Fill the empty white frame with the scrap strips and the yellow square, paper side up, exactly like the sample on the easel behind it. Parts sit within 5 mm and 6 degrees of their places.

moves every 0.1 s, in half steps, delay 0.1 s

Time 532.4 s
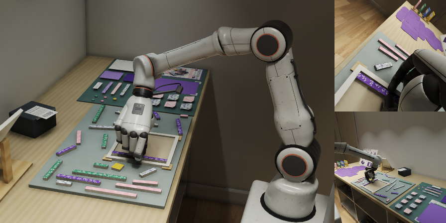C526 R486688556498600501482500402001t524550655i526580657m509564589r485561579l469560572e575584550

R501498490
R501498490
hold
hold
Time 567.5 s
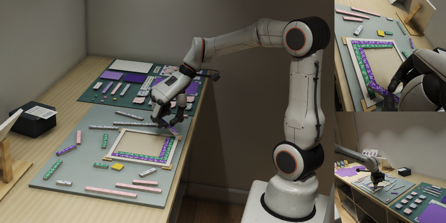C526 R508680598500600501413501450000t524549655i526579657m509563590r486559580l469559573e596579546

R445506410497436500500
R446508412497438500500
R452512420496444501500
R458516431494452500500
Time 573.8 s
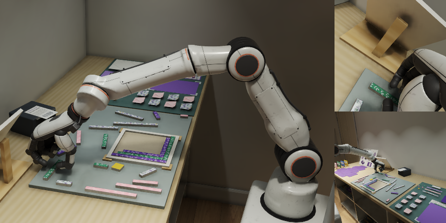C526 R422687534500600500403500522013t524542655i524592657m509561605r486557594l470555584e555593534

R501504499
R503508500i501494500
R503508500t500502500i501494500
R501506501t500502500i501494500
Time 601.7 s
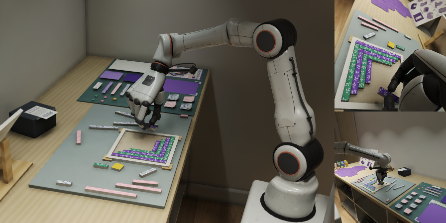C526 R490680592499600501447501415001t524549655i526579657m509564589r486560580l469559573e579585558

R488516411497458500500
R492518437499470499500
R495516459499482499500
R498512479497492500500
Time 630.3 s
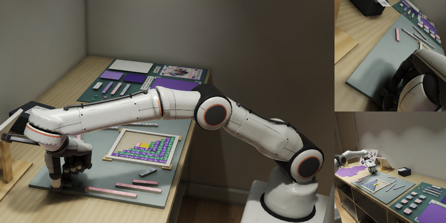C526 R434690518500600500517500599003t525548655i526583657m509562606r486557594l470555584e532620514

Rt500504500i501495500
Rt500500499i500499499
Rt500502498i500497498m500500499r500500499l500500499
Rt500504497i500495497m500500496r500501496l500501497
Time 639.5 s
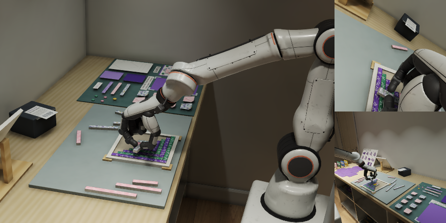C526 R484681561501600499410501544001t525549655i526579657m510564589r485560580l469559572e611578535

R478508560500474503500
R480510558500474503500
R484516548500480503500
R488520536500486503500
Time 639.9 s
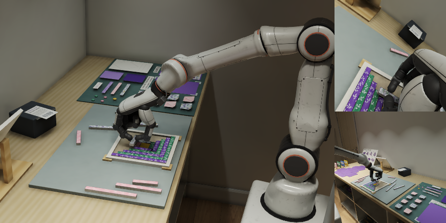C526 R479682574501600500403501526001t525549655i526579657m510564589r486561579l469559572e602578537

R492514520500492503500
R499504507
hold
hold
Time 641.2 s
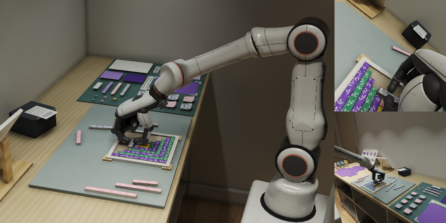C526 R478688577500600500402500520001t525549655i526579657m510564589r486561579l469559572e597578539

R507500496
hold
hold
hold
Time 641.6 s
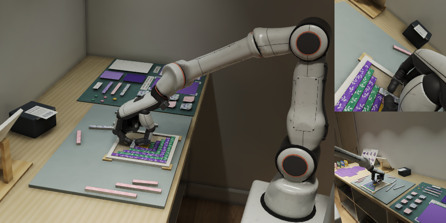C526 R479688577500600500402500520001t525549655i526579657m510564589r486561579l469559572e598578539

Rt500503498i500497498
Rt500500499i500499500
Rt500499500i500501500
Rt500498500i500502500
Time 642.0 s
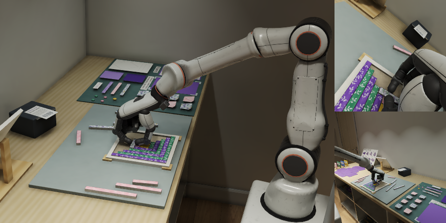C526 R479688577500600500402500520001t524549655i526579657m510564589r486561579l469559572e598578539

R501492501t500497500i500503500
R501486501t500497500i499507500m500498507r500500504l500499502
R500480500t500499500m499499508r500499506l501497508
R501480499500498500500t500501500m499499508r500497510l501498505
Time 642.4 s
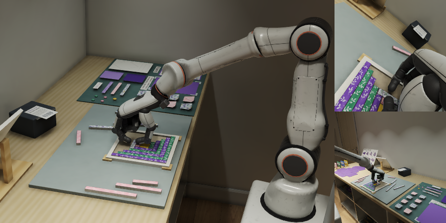C526 R479687577500600500402500520005t524546655i526581657m510564589r486561580l469559572e599578538

R505476489500490500500i500501500m499500509r500498506l501498508
R508476477500478500500m500500503l501499506
R511480460500464500500m500500503r500500503
R513484449499452499500m500500503
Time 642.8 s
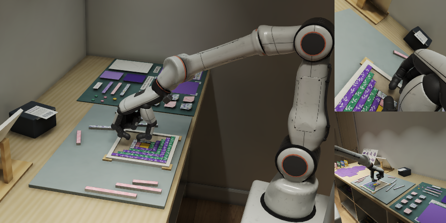C526 R480682574500600500401500512006t524547655i525587657m509562601r486559589l470556582e601578537

R517488439499444499500m500499505r500500503l500500501
R517492436497440500500m500500503r500499502
R517496433497438500500m500500502
R517500433496440499500r500499501
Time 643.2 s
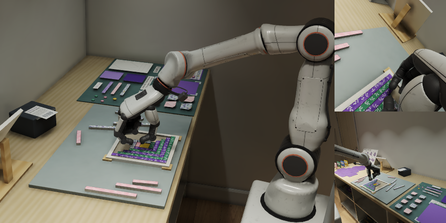C526 R483679562500600502404500473006t524547655i525587657m509561604r486558592l469556584e602578537

R519504435496438499500
R519506435496438499500
R519510435496440499500
R517512433497438497500
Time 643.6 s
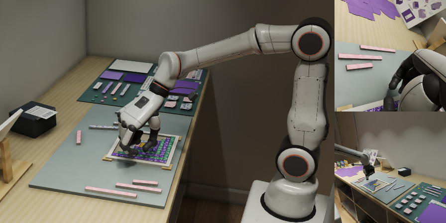C526 R487680547499600502426501433006t524547655i525587657m509561605r486557593l469556584e598578538

R517514433497438497500
R519516435497440497500
R517518442497446497500
R515518447497450497500
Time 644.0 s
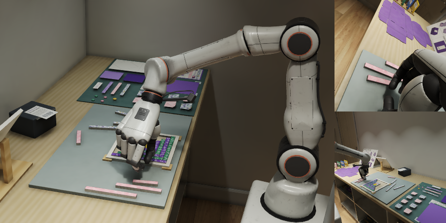C526 R490683533499600501463501407006t524547655i525587657m509561605r486557593l469556584e590579540

R512518462497462497500
R508516474497478497500
R505510489499488499500
R503504497
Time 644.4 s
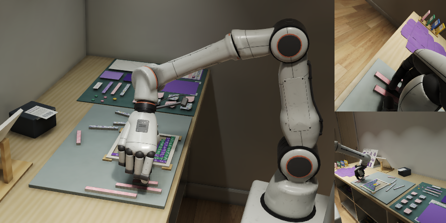C526 R493687524500600501491501400006t524547655i525587657m509561605r486557593l469556584e583581540

hold
hold
R501502501499502499500
R503504503
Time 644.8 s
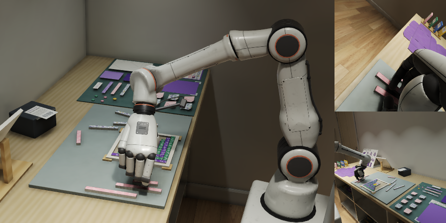C526 R493687524500600501493501400006t524547655i525587657m509561605r486557593l469556584e583581540

R503508503
R501508501
R500506500
R501502501
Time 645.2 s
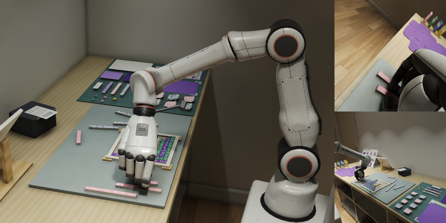C526 R493689524501600500492500400006t524547655i525587657m509561605r486557593l469556584e582581540

R503502506
R503502511
hold
hold
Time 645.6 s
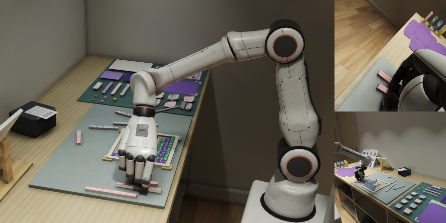C526 R493690525501600500493500400006t524547655i525587657m509561605r486557593l469556584e581581540

hold
R503498503t500505500i500494500
hold
Ri501494500
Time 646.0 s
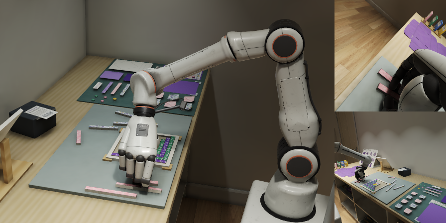C526 R493690525501600500493500400004t524548655i525586657m509561605r486557593l469556584e581581540

Rt500503500i501494500
Rt500498500i500499499
Rt500501499i500497498
Rt501504497i501496497m500500496r500500496l501501497
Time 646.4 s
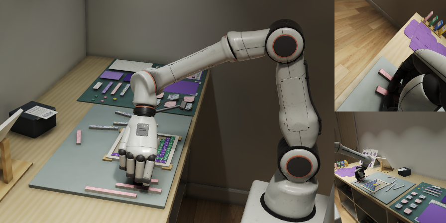C526 R493690526501600500493500400000t524551656i526581658m509561605r486557593l469556584e581581540

Rt501505497i501494497l501501496
Rm500500495r500500496
R501496501499500501500t501506497i501493497m500500495r500500496l501501496
R501492501i501494497r500500496
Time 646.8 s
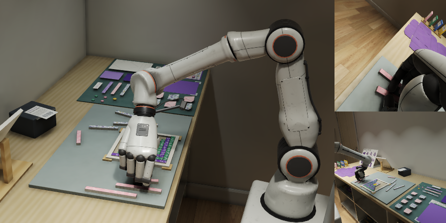C526 R493690526501600500493500400000t524550655i526580657m509562601r486557589l470557581e581581540

R501484501m500500496r500501496l501501497
R501478504m500500496r500501496l500501497
R500470520500502500500
R498466545500504500500m500500496r499501496l500501497
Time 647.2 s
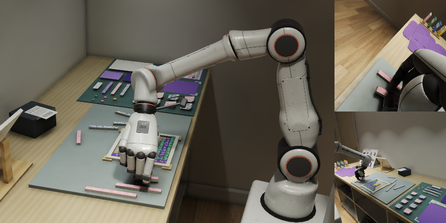C526 R493687526500600500493500400000t525550655i526580657m509562595r486558585l470558577e583581540

R496470579500506500500
R493478605500506500500m500501497r499501497l500501497
R494486622501508499500
R494494625501508499500m500502498r500502498
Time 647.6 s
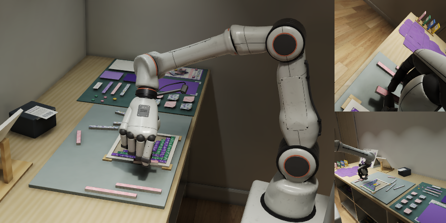C526 R492681541499600499489499401000t525550655i526580657m509562591r486559581l469559573e582581544

R494502627501508499500
R492508629501508499500
R494514619501508499500
R496518596501506499500
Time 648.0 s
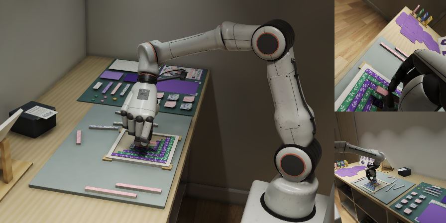C526 R490680569499600499482498402001t525550655i526580657m509564589r486560579l469560572e576585553

R497520572504504499500
R498520548
R499512521503502500500
hold
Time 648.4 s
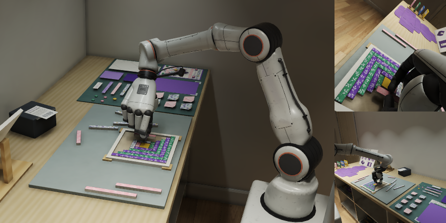C526 R489684584500600499479499402001t525550655i526580657m509564589r486560579l469559572e570589561

hold
hold
R501504499501502501500
R501510499501506501500
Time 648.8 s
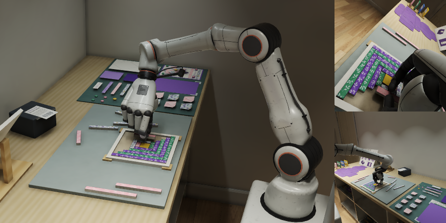C526 R489685586500600499478499402001t525550655i526580657m509564589r486560579l469559572e570590562

R503510497
R501508499
R503506494
R504502493
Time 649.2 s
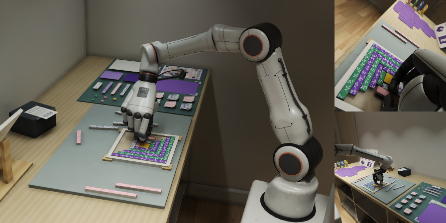C526 R489687586500600500476500403001t525550655i526580657m509564589r486560579l469559572e570589561

R504500493
R504500493
hold
hold
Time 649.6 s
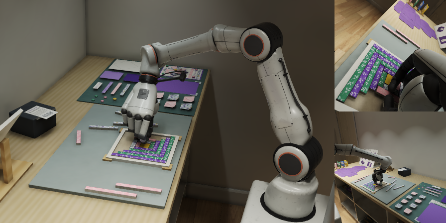C526 R489688585500600500476500403001t525550655i526580657m509564589r486560579l469559572e571589561

hold
Rt500504499i500497499
Rt500499500i500499500
Ri500501500
R501498499t500498500i500502500
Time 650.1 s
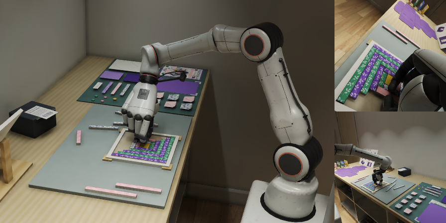C526 R489688584500600500476500403001t524550655i526580657m509564589r486560579l469559572e571589561

R503492500t500497500i500504500
R503486500t500497500i499504500
R501482501t500492500i499510500m500499506r500500504l501498504
R497478500500502500500t500495500m500499508r500498505l500498504
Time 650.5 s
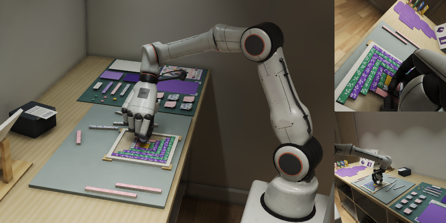C526 R489687584500600500476500403006t524546655i526583656m509564589r486560579l469559572e571588560

R484474499500510500500i499506500m500500508r500497510l501497508
R467472499500520500500m500500508r500499506l500499505
R442476500500534500500m500499507r500500505l500500505
R422484503500546500500m500498506r500500503l500500502
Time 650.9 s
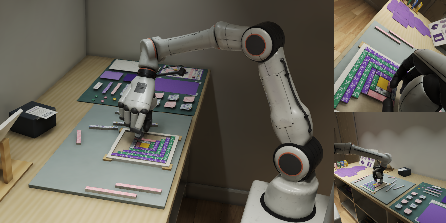C526 R485682584500600500468500405014t524541655i524591656m509563599r486558588l469556580e572588560

R410492504501554501500m500500503r500500503l501500502
R404496502503558503500m500500502r500500503l501500502
R404500502501558504500r500500502l501500502
R404504502503558506500r500499502l500499502
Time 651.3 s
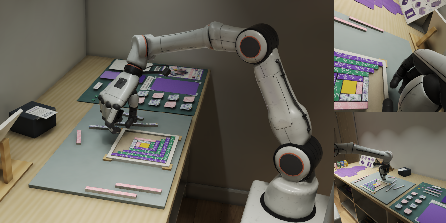C526 R467680585502600500435501424014t524541655i524592657m509562605r486558592l470556583e567590560

R405512503503558506500
R404514502503558506500
R412518502503552506500l501500500
R425518503504544507500
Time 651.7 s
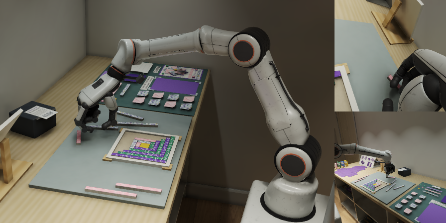C526 R445682585503600499409502459014t524541655i524592657m509562605r486557594l469555584e561593558

R446520501503534506500
R465518499503522506500
R483512500
hold
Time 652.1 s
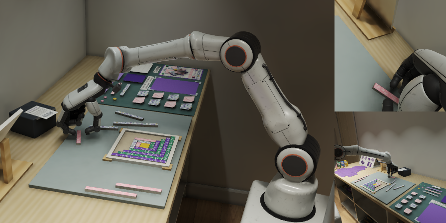C526 R433687585501600499401501483014t524541655i524592657m509562605r486557594l470556584e556596557

R501498501501500501500
hold
hold
R503504500t500503500i500497500
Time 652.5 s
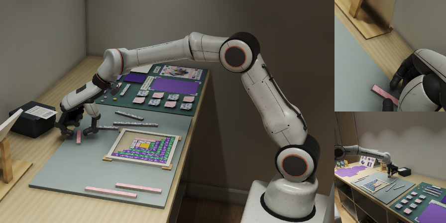C526 R432687586500600500401500484014t524541655i524592657m509562605r486557594l470556584e556596557

R503506497500502500500t500505500i501495500
R501510499
R501508499t500503500i501495500
R501506501t500502500i500495500
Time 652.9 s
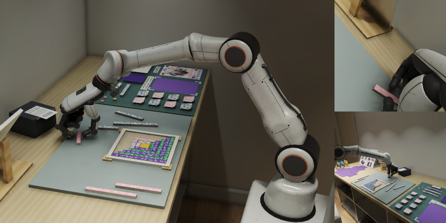C526 R432689585500600500401500485008t524546655i525588657m509562605r486557594l470556584e556596557

R501502501t500502500i500495500
Rt500503500i500495500
Rt500504500i501495500
Rt500504500i501495500
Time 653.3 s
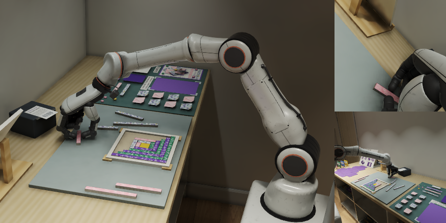C526 R432690585500600500401500485002t524548655i526582657m509562605r486557594l470556584e555596557

R501498501t500504500i501495500
Rt500501499i500498499
Rt500503497i500496497m500500497r500500497l500500498
Rt501506496i501494496m500499495r500500496l501500496
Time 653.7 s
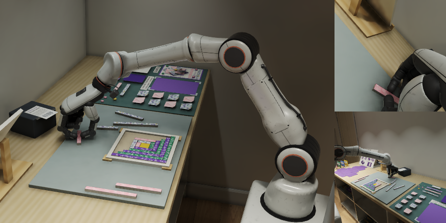C526 R432689585500600500401500485000t525550656i526579658m509562605r486557594l470556584e555596557

R503496500r500500496
R503492500t501508497i501494497m500500495r500500496l501501496
R503484500m500500495r500500496l501501496
R506476500r500500496
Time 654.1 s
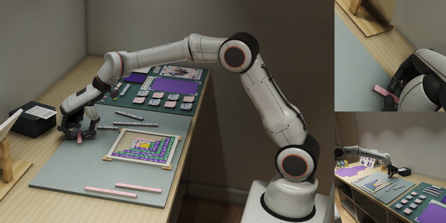C526 R432689585500600500401500485000t524549655i526579657m509561600r486557589l470556580e555596557

R520468497501506501500m500500496r500501496l500501497
R541466492500510500500m500500496r499501496l500501497
R572470486500516500500
R596480484500524500500m500501496r499501497l500501497
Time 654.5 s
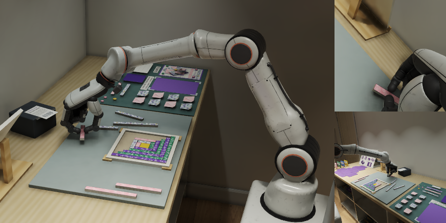C526 R436683585500600500401500489000t524549655i526579657m509561594r486558584l470558576e561592554

R611488480500528500500
R616498478501528499500
R603506480500524497500m500502498r500502498l500501499
R590512481500520497500
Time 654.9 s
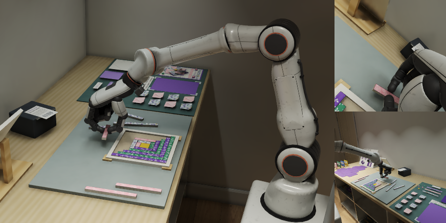C526 R455681581498600500400498506000t524549655i526579657m510562590r486558581l469558573e582582545

R568516487500516497500
R544518492501510496500r499502499
R521514498
hold
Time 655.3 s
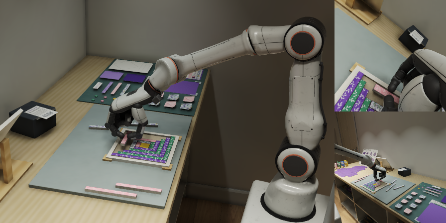C526 R473684578498600500402498521001t524549655i526579657m510564589r486560580l469559572e595579540

hold
R501498499499500499500
hold
hold
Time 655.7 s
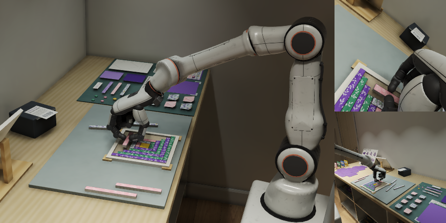C526 R474685578500600500402500521001t524549655i526579657m510564589r485561579l469560572e595579540

R501504501
R501510501
R503512500
R504510499
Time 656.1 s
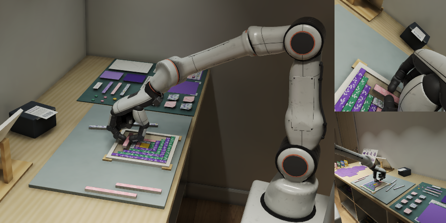C526 R474686578500600500402500521001t524549655i526579657m509564589r485561579l469560572e594579540

R506506497
R507502496
R507498496
R507498496500498500500
